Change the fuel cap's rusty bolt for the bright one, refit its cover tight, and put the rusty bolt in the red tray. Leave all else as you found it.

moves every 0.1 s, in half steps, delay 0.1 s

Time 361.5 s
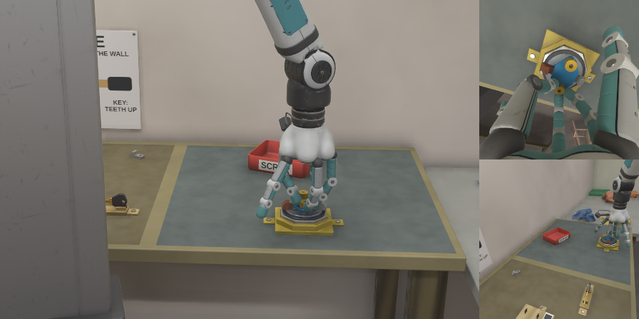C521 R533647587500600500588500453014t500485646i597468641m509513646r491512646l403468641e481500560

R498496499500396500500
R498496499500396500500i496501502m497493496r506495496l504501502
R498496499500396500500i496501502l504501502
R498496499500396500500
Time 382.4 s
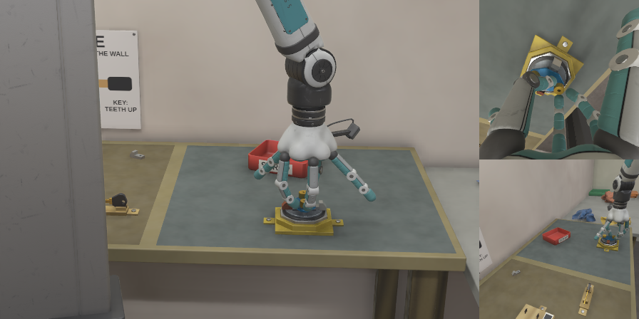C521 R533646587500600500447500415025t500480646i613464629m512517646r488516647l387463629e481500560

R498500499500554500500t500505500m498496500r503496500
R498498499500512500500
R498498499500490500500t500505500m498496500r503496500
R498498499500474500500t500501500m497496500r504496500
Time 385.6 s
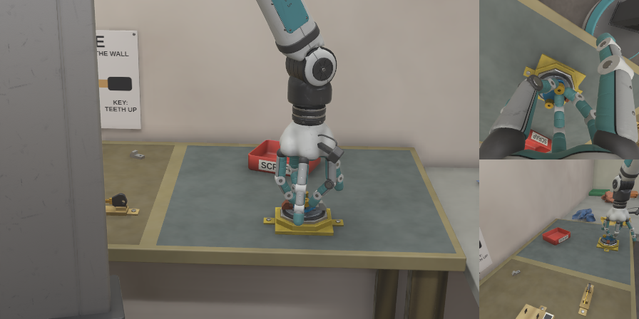C521 R533646587500600500408500540014t500485646i589471645m509512646r492512646l411471645e481500560

R498498499503396499500i500501500r502493497
R499498497503408499500
R499498497500448500500
hold
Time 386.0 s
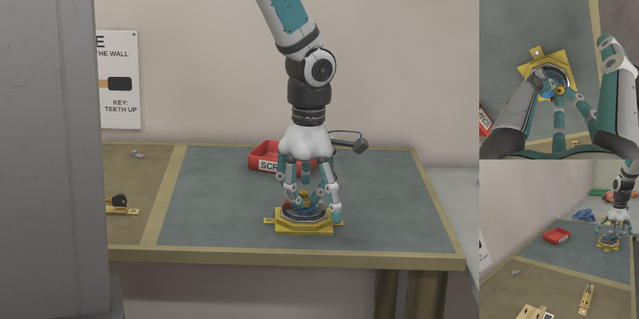C521 R533646587500600500404500472014t500485646i589471645m509512646r491512647l411471645e481500560

R498498499500498500500t500507496i499500500m498495497r502495497
R498498499t500506497i500499500m498495498r502495498l499500500
Ri501499500
Rr501495498
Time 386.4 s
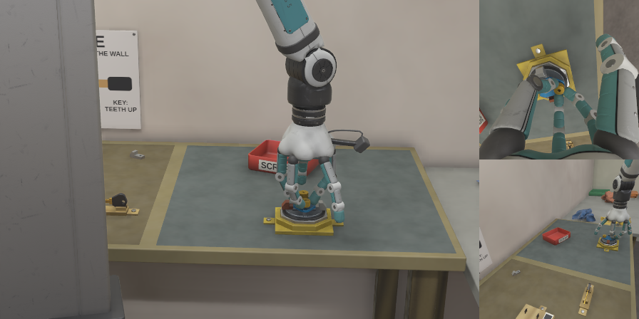C521 R533646587500600500405500469014t500485647i589471645m509512646r491512647l410471645e481500560

R498494499
hold
R498494499
hold
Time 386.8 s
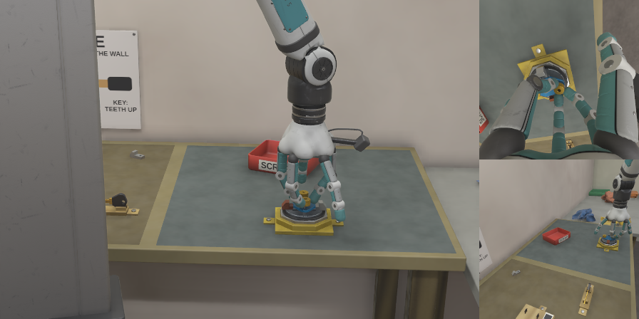C521 R533645587500600500405500469014t500485647i590471645m509512646r491512647l410471645e481500560

hold
hold
R498492499
R500482500500504500500
R506476502500522500500
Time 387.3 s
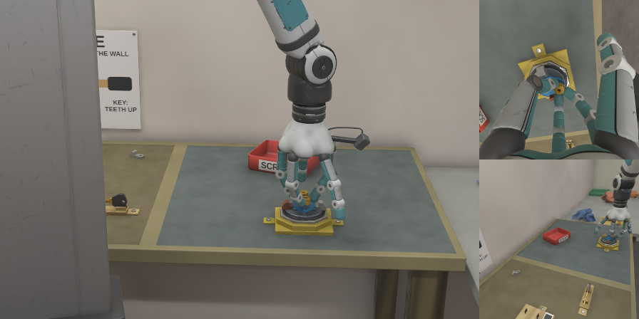C521 R533644587500600500405500470014t500485647i590471645m509512646r491512647l410471645e481499560

R511474506500546500500
R519482511500572500500
R524492515500592500500t500508496m498494497r502494497
R528498516500602500500t500509495i499500500m498493496r503494496
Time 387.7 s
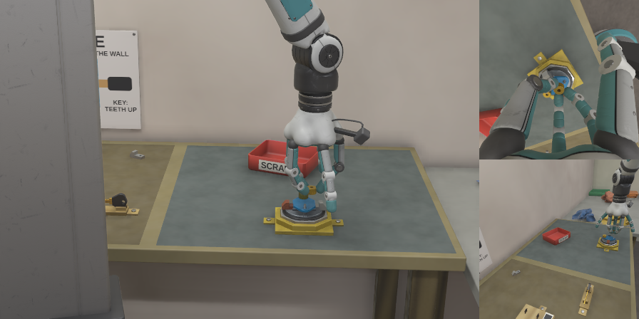C521 R537640589500600500401500510014t500485647i590471645m509512646r491512647l410471645e480498559

R528498516500604500500m497493496l501500500
R526498516500604500500
R528498516500602500500
R529498515498602499500
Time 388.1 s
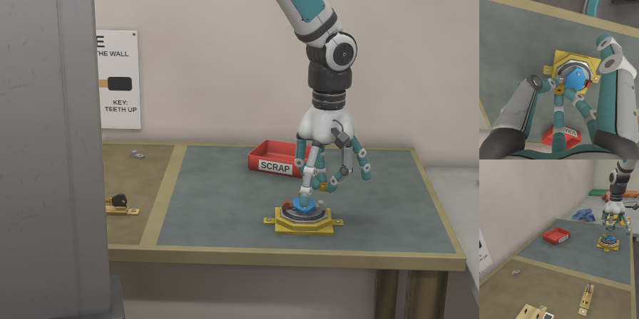C521 R543640593500600500436500577014t500485647i589471645m509512646r491511646l411471645e482502561

R529498515498604499500
R526498516501604498500
R526498516501604498500
R528498516500604500500
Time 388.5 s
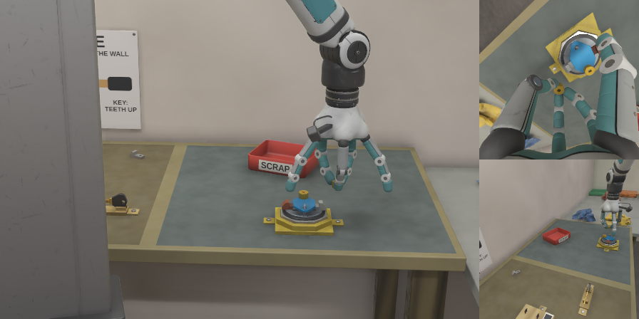C521 R550640597500600500508500600014t500485647i589471645m509512646r491511646l411471645e485506562

R528500516500602500500
R529498515501602498500
R527502514501600498500
R521524512502586501500
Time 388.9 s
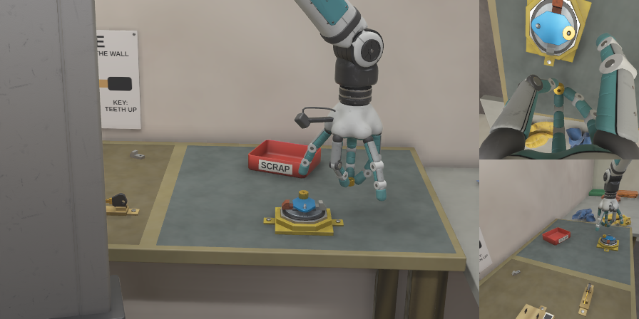C521 R556640600500600500575500566014t500485647i589471645m509512646r491511646l411471645e487511564

R516550510502566501500
R509560505500536500500
R502558501501512498500
R498544499t500508496m498494497r501495498
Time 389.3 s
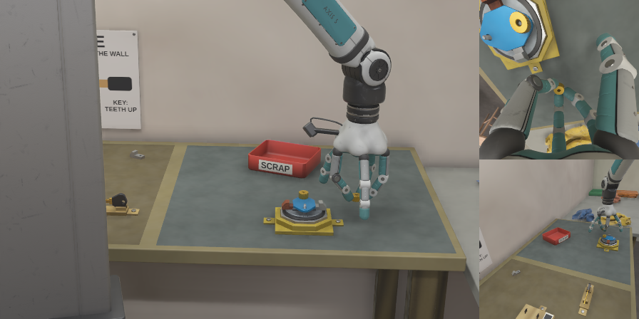C521 R559651602499600500595501531014t500485647i589471645m509512646r491511646l411471645e491521566

R496530499t500507497m499495498r500496499
R498514499i501500500l499500500
R498506499t500507496
Rm499495497r502496498
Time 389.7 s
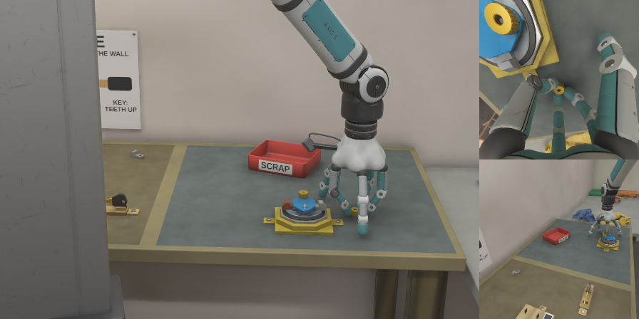C521 R559657602500600500595500531015t500485647i590471645m509512646r490512647l410471645e492526567

hold
hold
hold
Rt500503499m499497499r501498499
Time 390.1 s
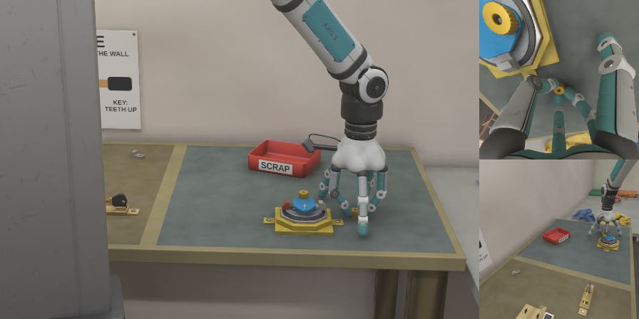C521 R559657602500600500595500531015t500485646i590471645m510512646r491512647l410471645e492526567

Rt500499500m500500501r500499500
Rm500501500r499500500
R499496497m501501500r499501500
R499492497t500500499
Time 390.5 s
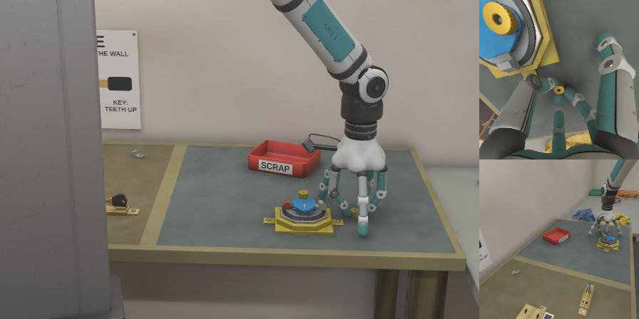C521 R559657602500600500595500531017t500483647i590471645m510513647r490513647l410471645e492526567

R498486499t500499500m501501500r499502500
R498480499t500495500m503503500r497504500
R500472500t500496500
R498452499i511496494m502503500l489496494
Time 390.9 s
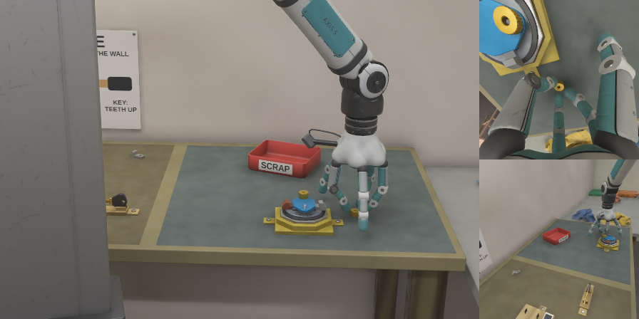C521 R559654602500600501595500531022t500481647i590471645m511515646r489515647l410471645e492524566

R496436499499508502500t500499500i513496492r499502500l485495491
R486436497499540502500i513496492l485495490
R474452495500574500500i510497493l488496491
R467474497500592500500i510497492l490497492
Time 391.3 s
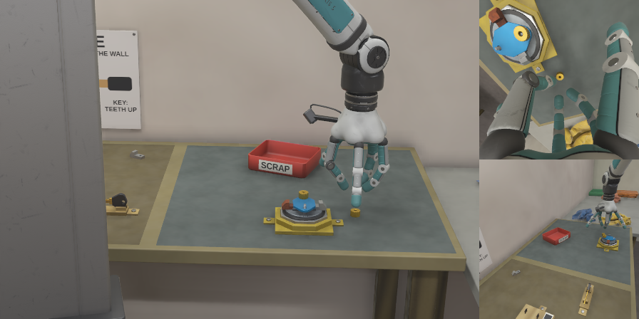C521 R557642602500600500599500512027t500479647i603467638m513517646r487517647l396466637e489516565

R465492496500600500500i508497493
R465500496500604500500
R465500496500604500500l498499498
R465498496500602500500i503499497
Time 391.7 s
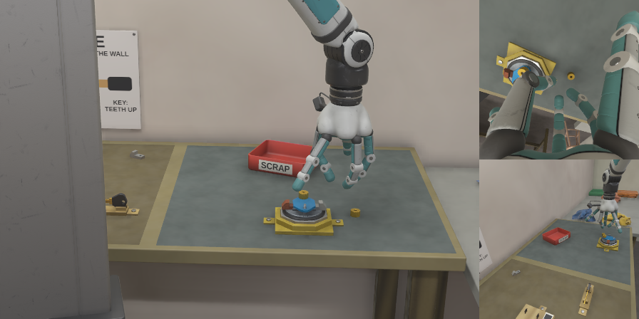C521 R550641601500600500581500441027t500479647i610464631m513517646r487518647l388464630e485509564

R463498495499602502500
R463498495500604500500
R464500493500604500500
R466500494500604500500
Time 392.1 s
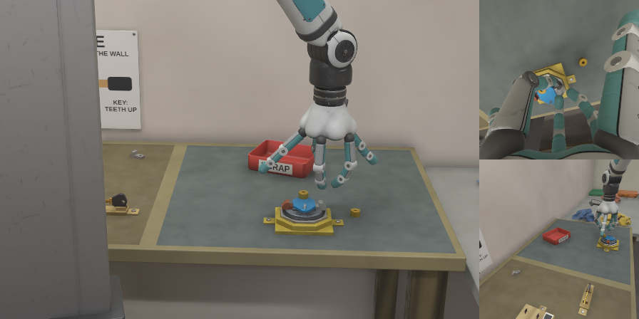C521 R543641600500600500517500401027t500479647i611464631m513517646r487518647l387463629e482505565

R465500496500604500500
R467500497500594500500
R472498496500580500500
R480500497500560500500
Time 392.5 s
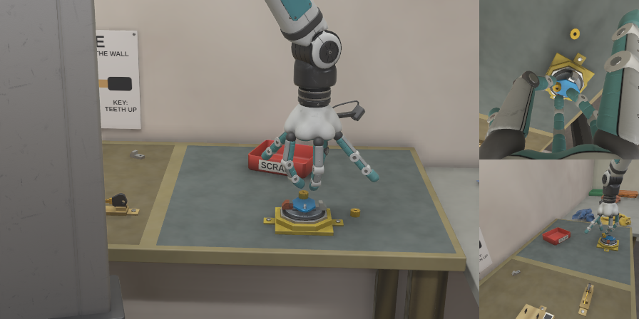C521 R536641599500600500447500415027t500479647i611464631m513517646r487518647l387463629e480501565

R486500497500542500500
R491498497500524500500
R494498498500510500500
hold
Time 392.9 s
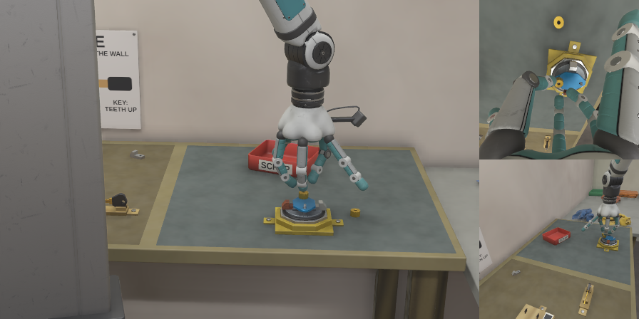C521 R534641599500600500426500433027t500479647i611464631m513517646r487518647l387463629e478500565

hold
hold
R498508499
R498520499
R500522500
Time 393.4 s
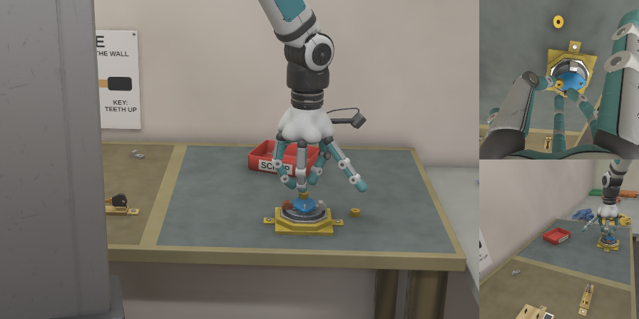C521 R533643599500600500426500433027t500479647i611464631m513517646r487518647l387463629e479500565

R500518500
R498512499
Rt500502500m499499500r502498500
Rt500505500m497496500r504495500
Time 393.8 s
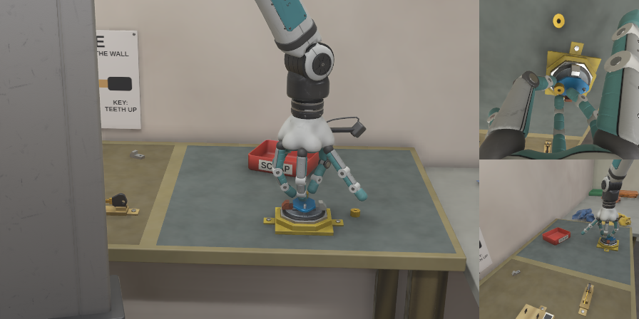C521 R534647599500600500426500433027t500479647i611464631m513517646r487518647l387463629e480503566

hold
Rt500505500m497496500r504495499
Rt500505500m497496500r504495499
Rt500505500m497496500r501499499
